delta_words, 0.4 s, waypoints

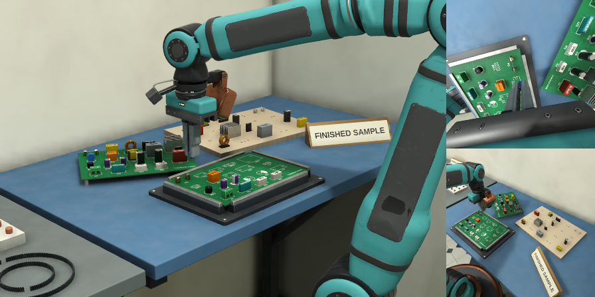R -72 516 1485, 0 100 1, -69 -1 72, 5. Base. Camera 601, 0 33 95, 100 1 0

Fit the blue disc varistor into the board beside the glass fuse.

R right 6 down 10 near 62 tipnear 1 ccw 1 close 5 B500500500
